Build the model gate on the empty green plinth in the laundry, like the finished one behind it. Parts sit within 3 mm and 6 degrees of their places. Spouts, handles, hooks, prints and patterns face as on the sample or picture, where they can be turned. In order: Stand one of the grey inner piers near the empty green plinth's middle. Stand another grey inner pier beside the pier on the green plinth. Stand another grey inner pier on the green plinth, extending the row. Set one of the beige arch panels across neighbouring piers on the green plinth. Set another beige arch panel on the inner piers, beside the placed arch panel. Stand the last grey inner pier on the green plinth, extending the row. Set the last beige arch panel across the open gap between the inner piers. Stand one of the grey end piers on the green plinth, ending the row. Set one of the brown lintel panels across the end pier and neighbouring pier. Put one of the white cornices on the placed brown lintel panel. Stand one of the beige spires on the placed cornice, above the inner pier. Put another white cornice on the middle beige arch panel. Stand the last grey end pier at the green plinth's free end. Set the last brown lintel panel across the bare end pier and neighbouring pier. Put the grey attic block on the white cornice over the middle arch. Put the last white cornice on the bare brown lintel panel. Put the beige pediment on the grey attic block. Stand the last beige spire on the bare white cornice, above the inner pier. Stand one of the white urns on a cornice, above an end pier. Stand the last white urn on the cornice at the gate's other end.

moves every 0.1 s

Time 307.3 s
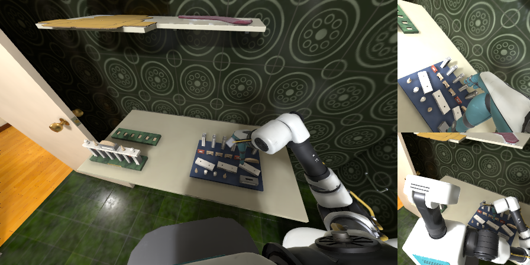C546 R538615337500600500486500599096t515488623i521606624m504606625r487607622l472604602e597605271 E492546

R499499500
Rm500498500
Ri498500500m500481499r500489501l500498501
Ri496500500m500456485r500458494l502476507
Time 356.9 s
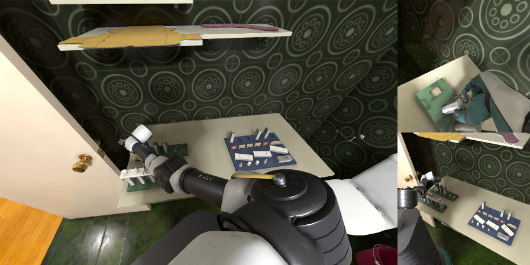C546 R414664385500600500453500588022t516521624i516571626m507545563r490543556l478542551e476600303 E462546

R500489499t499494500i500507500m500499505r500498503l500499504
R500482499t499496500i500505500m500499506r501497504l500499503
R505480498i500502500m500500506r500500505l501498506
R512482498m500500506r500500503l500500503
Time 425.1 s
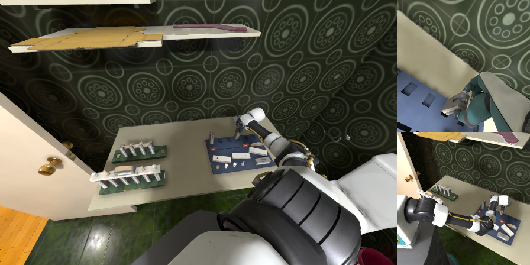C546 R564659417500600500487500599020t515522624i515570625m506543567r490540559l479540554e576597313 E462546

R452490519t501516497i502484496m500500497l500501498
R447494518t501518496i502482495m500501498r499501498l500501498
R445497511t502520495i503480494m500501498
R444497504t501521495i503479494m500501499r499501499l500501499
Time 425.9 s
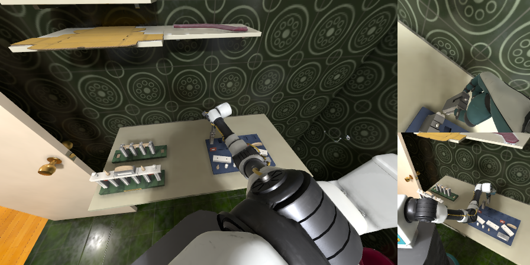C546 R521656422500600500487500599020t515523624i514570625m506545563r490542556l478542551e542611320 E462546

R446497485
R447497484
R447498482
R448497481
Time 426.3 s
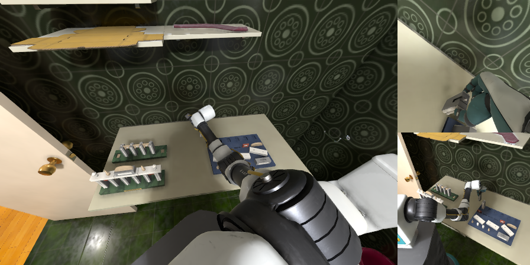C546 R499656416500600500487500599020t515523624i514570625m506545563r490543556l478542551e528615316 E462546

R448496481
R448497481
R448497481
R448497480
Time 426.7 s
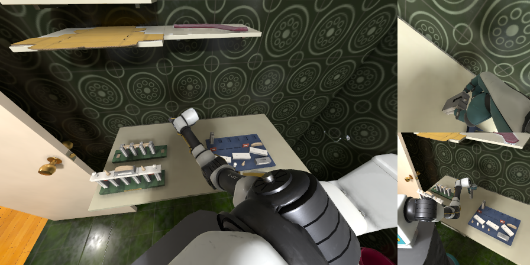C546 R477655409500600500487500599020t515523624i514570625m506545563r490543556l478542551e512617311 E462546

R449497479
R449497477
R449497476
R451497475
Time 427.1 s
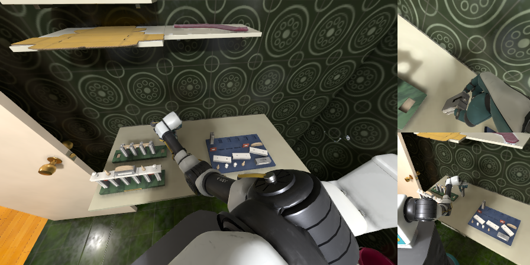C546 R456655400500600500487500599020t515523624i514570625m506545563r490543556l478542551e497615306 E462546

R455499475
R459501475
R467505479
R476508484
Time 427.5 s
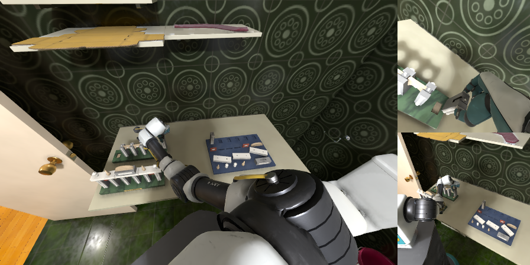C546 R439656391500600500487500599020t515523624i514570625m506545563r490543556l478542551e487612300 E462546

R486510490
R495510495
R499506498
hold
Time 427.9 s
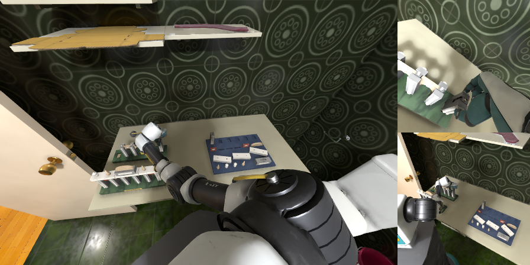C546 R435661389500600500487500599020t515523624i514570625m506545563r490543556l478542551e485612299 E462546

hold
hold
R500498498
R500499499501499500500
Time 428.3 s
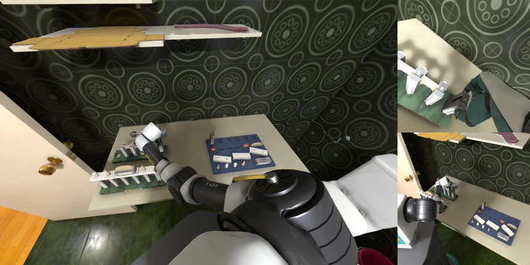C546 R435661389500600500487500599020t515523624i514570625m506545563r490543556l478542551e485612299 E462546

R501499499t500521494i504479494
R501500500501499500500
R501501499
R500502498
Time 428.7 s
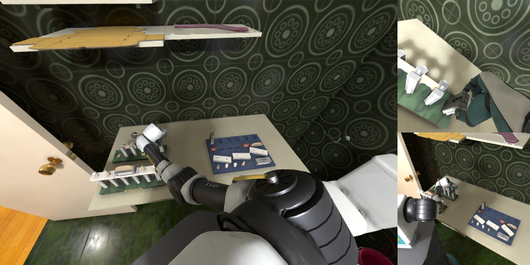C546 R435662389500600501486499599019t514523624i516570625m506545563r490543556l478542551e485612299 E462546

hold
R500500498
hold
hold
R500496499t503521495
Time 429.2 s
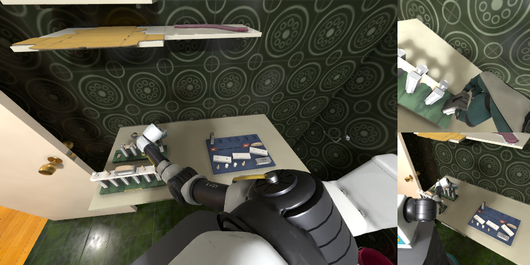C546 R435662389500600501486499599019t514523624i516570625m506545563r490543556l478542551e485612299 E462546

R500493499
R500493499
hold
hold
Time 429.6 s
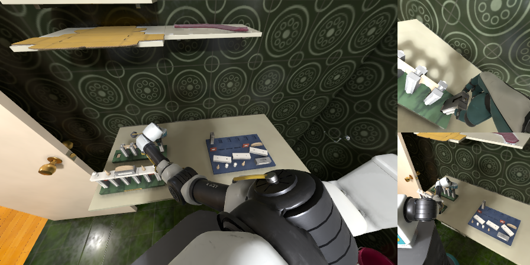C546 R436661389500600501486499599019t515523624i516570625m506545563r490543556l478542551e485612298 E462546

hold
R500498499500501500500
R500499498500502500500
R500499498500502500500
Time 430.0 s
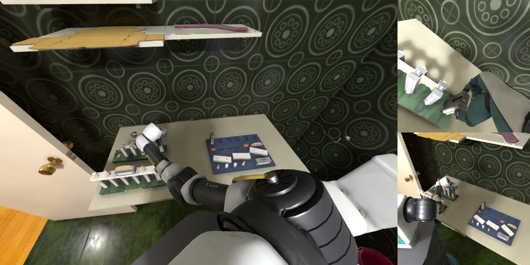C546 R436661389500600501487499599019t515523624i516570625m506545563r490543556l478542551e485612298 E462546

R500500498500502500500
R500501498
R499501498500501500500
R500500498t504521494i502479494
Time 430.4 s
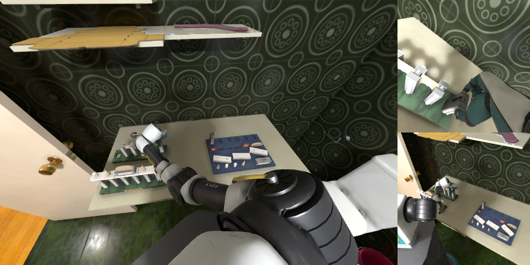C546 R436662388500600500489500599019t515523624i516570625m506545563r490543556l478542551e485612298 E462546

R500499499
hold
hold
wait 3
R501498498
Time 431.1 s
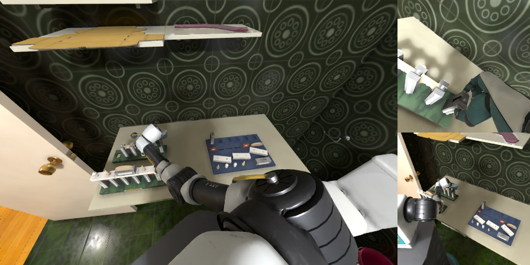C546 R436663389500600500489500599019t516523624i515570625m506545563r490543556l478542551e485612298 E462546

hold
hold
hold
R499501499
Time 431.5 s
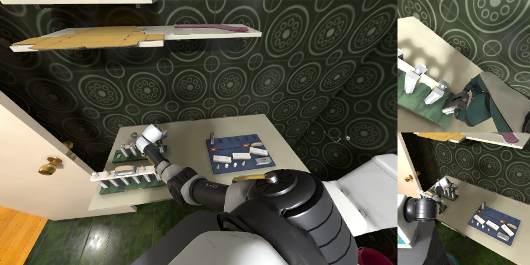C546 R436663388500600500489500599019t516523624i515570625m506545563r490543556l478542551e485612298 E462546

R499503499t501516496i502484496
R500503499t500505499i500495499
Rt500499500i500501500
R500497498t500497500i500503500
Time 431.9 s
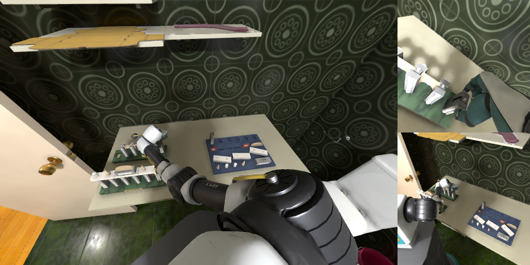C546 R436664389500600500489500599022t516521624i515572626m506545563r490543556l478542551e485612299 E462546

R500495498t500495500i500505500
R500488498t500493500i500507500m500499505r500500503l500498504
R501482499t500495500i500505500m500500506r500499504l500499503
R504480499t500498500i500502500m500500506r500498507l501498505
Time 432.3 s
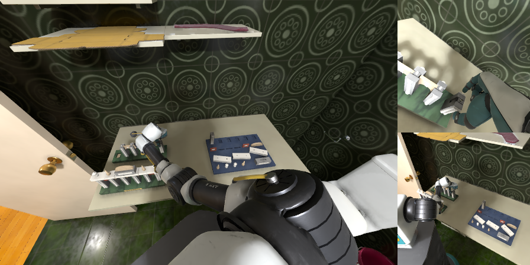C546 R436660389500600500489500599031t516515624i515579626m506544568r490542559l478540554e485612298 E462546

R511482499m500500506l501500503
R527486500m500499505r500501503l500500503
R542491502t500507500i500494500r500500503l500499503
R552495503t500512500i500488500
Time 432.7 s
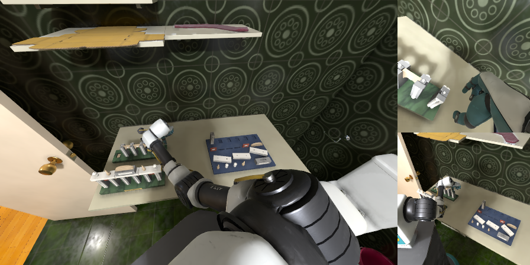C546 R449655390500600501489499599025t516519624i515575626m506543574r490541565l478539558e491617297 E462546

R555497502500499500500t500512500i500488500r500499502
R555499502t500501500i500497500
R555500502t500507499i501491498m500500499r500500499l501501499
R554500503t500503500i500497500m500500501r500500501l501500500
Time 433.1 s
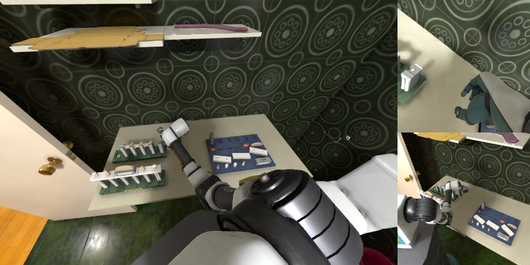C546 R472655391500600501488499599010t516528624i516564625m506543573r490540565l479539559e508625297 E462546

R556500502t499503500r500500501
R555500502t500504499i500496499m500501500r500499500
R555501502t501512497i502487496m500500497r500500497l500501498
R555502503t500500501i500501500m500501500r500500499l500501500
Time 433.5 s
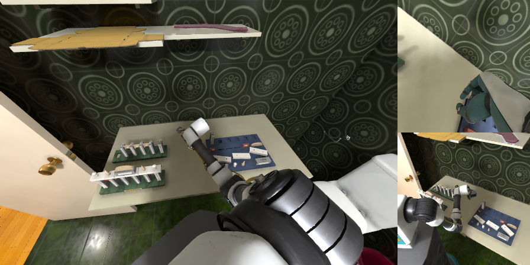C546 R495657392500600500488500599000t516536623i517556623m506543572r490540565l479539558e531627298 E462546

R554502503500499500500i499506502m500500501r500500501l500500501
R555502503
R556502502
R555503502t500499500
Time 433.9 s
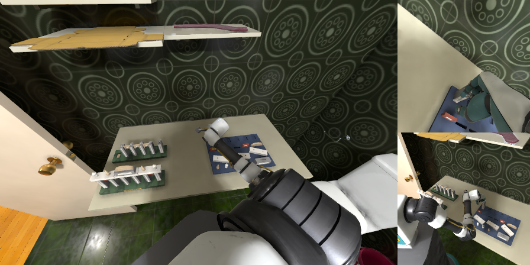C546 R518658393500600500487500599008t515530625i516564626m506544574r490540566l479539560e558620299 E462546

R554503503
R555504503
R554504503
R554505503500499500500
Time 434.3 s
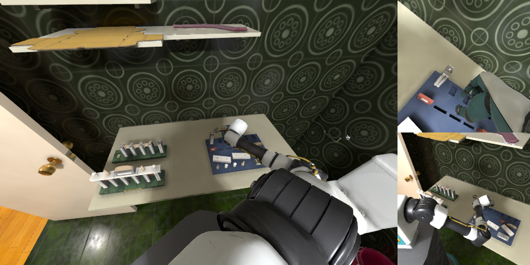C546 R541661395500600500487500599009t515530625i516564626m506544574r490540566l479539560e582603300 E462546

R554506503
R555508503
R553510503
R552513503
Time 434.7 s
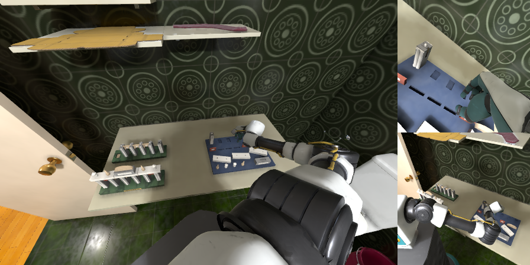C546 R564665396499600500486500599009t515530625i516564626m506544574r490540566l479539560e593585303 E462546

R550516503500500499500
R539521502
R526525500
R511523499
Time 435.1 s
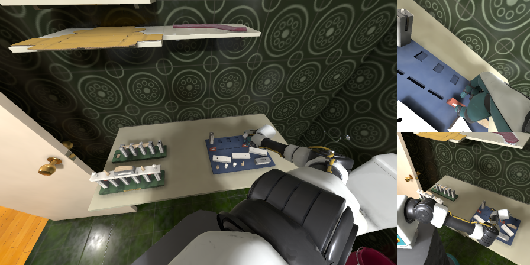C546 R579675397500600500486500599009t515530625i516564626m506544574r490540566l479539560e592589301 E462546

R502517499
R498508499
hold
hold
